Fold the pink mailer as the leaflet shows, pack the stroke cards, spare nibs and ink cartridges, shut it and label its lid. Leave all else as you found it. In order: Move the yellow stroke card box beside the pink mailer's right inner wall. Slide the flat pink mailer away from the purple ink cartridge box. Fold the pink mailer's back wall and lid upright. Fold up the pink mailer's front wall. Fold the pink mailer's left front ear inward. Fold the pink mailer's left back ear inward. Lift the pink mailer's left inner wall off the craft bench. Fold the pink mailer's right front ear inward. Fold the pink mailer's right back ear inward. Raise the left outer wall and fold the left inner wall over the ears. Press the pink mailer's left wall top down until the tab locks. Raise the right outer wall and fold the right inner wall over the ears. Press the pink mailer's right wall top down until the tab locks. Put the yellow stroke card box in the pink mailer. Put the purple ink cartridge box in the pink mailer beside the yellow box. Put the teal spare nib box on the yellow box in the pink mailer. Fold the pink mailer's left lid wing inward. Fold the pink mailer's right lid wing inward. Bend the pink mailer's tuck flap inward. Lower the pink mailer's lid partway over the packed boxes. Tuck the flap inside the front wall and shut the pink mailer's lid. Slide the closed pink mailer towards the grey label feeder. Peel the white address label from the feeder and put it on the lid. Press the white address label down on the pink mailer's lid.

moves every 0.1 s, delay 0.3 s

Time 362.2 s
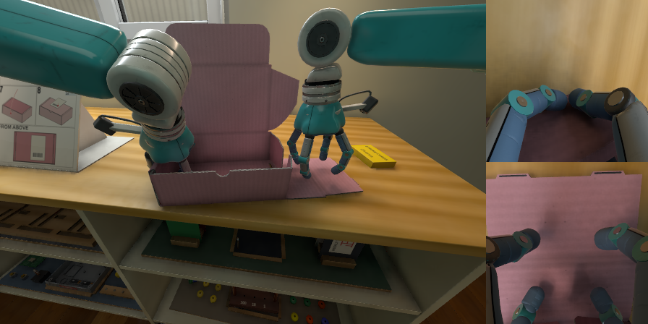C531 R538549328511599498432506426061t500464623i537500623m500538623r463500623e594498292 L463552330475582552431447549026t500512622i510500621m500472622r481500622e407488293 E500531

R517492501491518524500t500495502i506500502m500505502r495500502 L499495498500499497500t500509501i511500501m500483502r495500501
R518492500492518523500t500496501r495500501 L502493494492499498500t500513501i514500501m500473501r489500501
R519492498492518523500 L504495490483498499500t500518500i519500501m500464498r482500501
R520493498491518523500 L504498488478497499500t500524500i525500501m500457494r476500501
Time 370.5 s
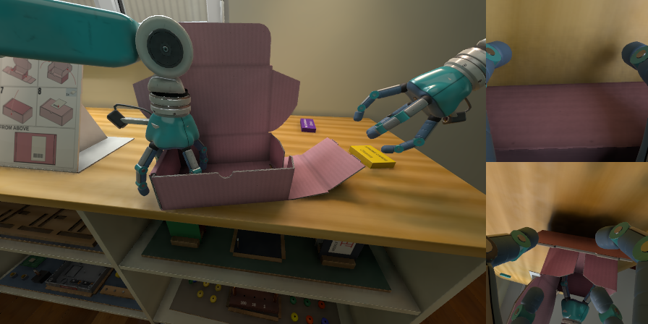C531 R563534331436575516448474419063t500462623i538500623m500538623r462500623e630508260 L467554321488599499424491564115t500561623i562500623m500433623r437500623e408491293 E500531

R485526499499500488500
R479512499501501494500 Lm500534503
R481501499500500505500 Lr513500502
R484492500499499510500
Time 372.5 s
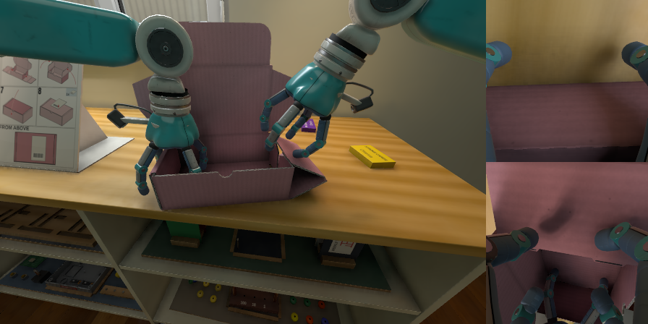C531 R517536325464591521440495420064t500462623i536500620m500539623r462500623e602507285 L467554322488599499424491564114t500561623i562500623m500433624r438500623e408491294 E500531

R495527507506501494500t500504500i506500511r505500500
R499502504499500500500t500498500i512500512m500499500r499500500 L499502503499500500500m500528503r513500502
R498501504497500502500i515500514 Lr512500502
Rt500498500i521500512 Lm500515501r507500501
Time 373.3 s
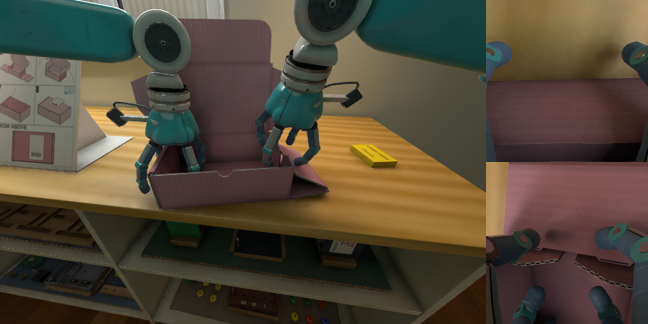C531 R518541325492595530438519424060t500463623i542500625m500537623r464500623e591502291 L468553322490599498424494564093t500561623i562500623m500455627r450500625e408490293 E500531

Ri498500499 Lm500487499r489500498
Ri496500499 Lm500484498
Ri495500498 Lm500481497r497500499
Ri494500498 Lm500478496
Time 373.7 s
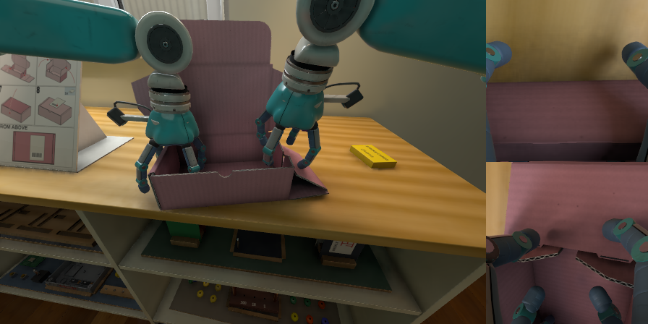C531 R518541325492595530438519424060t500463623i545500626m500537623r463500623e592502291 L468553322489599498423493564097t500561623i562500623m500451627r441500624e408490293 E500531

R500493500t500498500i496500498m500502500r498500500 L500507498m500479495
R500483500i497500499 L500513498m500483494
R503479501498500503500t500491500i506500499m500509500r491500500 L499516498m500498498
R508484502494499508500t500486500i514500499m500514500r486500500 Lm500506501
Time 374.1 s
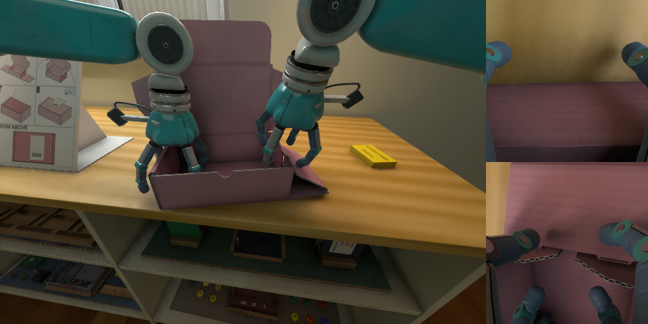C531 R518540325492595530438519424061t500463623i540500624m500537623r463500623e592502291 L468554322489599498423492564116t500561623i562500623m500432624r439500623e409490293 E500531

R515493505489498514500i516500499 Lm500508502
R520502506484497519500i513500499m500507500 Lm500510503r498500502
R525508507482496522500t500496500i510500499m500505500r495500500 Lm500511503
R530511507482496523500t500495500i510500499m500506500r494500500 Lm500513503
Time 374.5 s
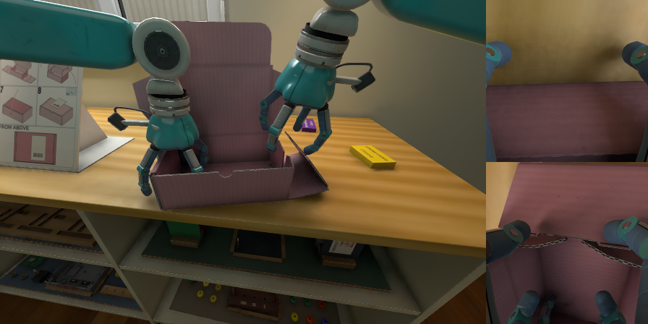C531 R521533326480596522438505422085t500450623i551500623m500549623r451500623e598501290 L468555323491600501423492564122t500562623i562500623m500426621r439500622e407491292 E500531

R525510505486497518500i504500500 Lm500513504r497500502
R512505503t500497500i498500501 Lm500514504
Ri495500501 Lm500514504r496500502
R500499501500500500500r499500500 L498514497m500515504
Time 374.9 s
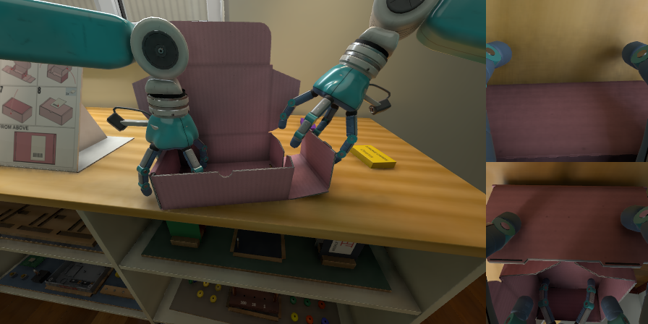C531 R532537328451587496447466422097t500445623i562500622m500555623r445500623e609507281 L468555323492600502423492563119t500562623i562500623m500429621r440500622e407491292 E500531

Lm500515504r495500501
Lm500515504
R499500501 Lm500516504
R499497501500500499500 Lr494500500
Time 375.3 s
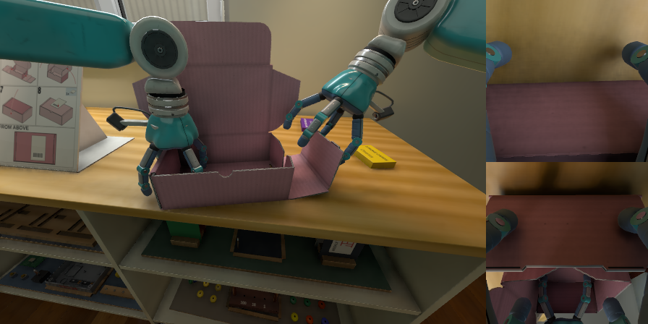C531 R532537328450586495448465422100t500443623i557500623m500556623r444500623e609508281 L468554323492600502423493563117t500562623i562500623m500431622r440500624e407491292 E500531

R500481501500500495500 Lm500517504
R497467502499500491500 Lm500518504
R482472500499500493500 Lr493500500
R467488498 Lm500518504
R465504497500500499500 Lm500519504
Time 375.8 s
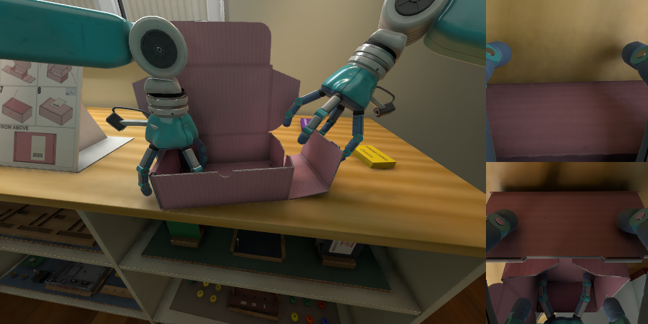C531 R532532328454589495446468422100t500443623i557500623m500556623r444500623e607502285 L468554323492600502423493563117t500561623i562500623m500431622r440500624e407491292 E500531

R470518498t500496500i504500500m500505500r495500500 Lm500519503
R480530499t500490500i509500500m500510500r490500500 Lm500519503r492500499
R487536499 Lm500519503
R480526498 Lm500519503
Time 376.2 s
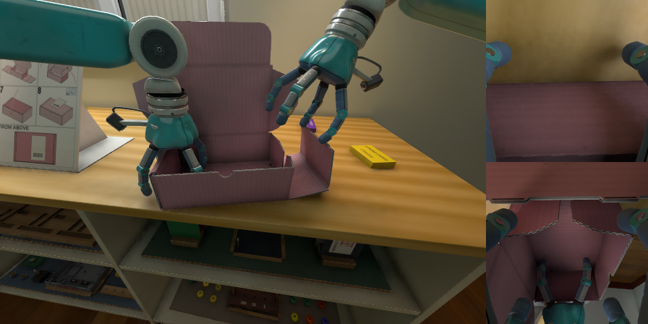C531 R520529327459591495445470422100t500443623i557500623m500557623r443500623e597502289 L468554323493600501423493563116t500561623i562500623m500432623r440500624e407491292 E500531

R469512498t500499500i501500500m500501500r499500500 Lr492500499
R467504498500500502500t500493499i508500499m500508499r492500499
R470503497499500505500t500489497i514500496m500513496r487500496
R474505498499500508500t500488495i513500495
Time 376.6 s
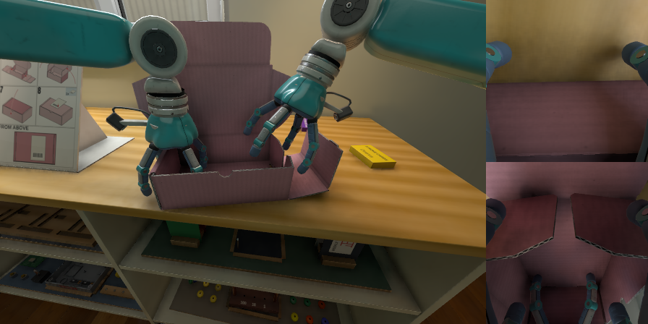C531 R510541325458591494445470422119t500433623i566500623m500566623r434500623e590508289 L468554322493600501423494563114t500561623i562500623m500434623r438500623e407491292 E500531

R480504498499500509500t500499500i493500502m500493501r507500501
R500495501500500503500t500518504m500488503r509500503 Lr492500499
R518483503501500494500t500521504i491500503m500491502r509500502 Lm500518504
R526472505501500488500t500514501i490500501m500489501r512500501
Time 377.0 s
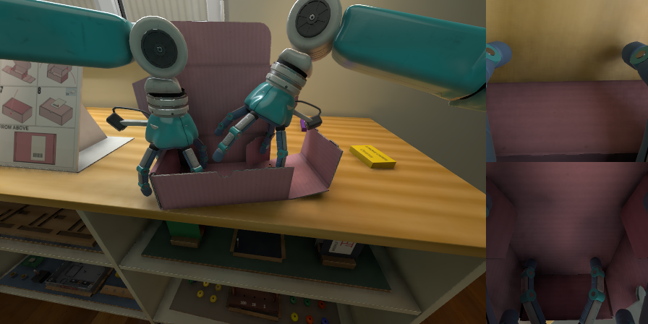C531 R499542324453588494447466422126t500422620i578500620m500576621r424500621e585510290 L468554322493600501423494563114t500561623i562500623m500434623r438500623e407491292 E500531

R527469504501500485500t500506499i487500500m500487500r513500500
R534477505501500485500t500502500i488500500m500488500r512500500 Lr492500498
R543487506501500488500t500502500i488500500m500488500r512500500
R549495507501500490500t500503500i488500500m500488500r512500500
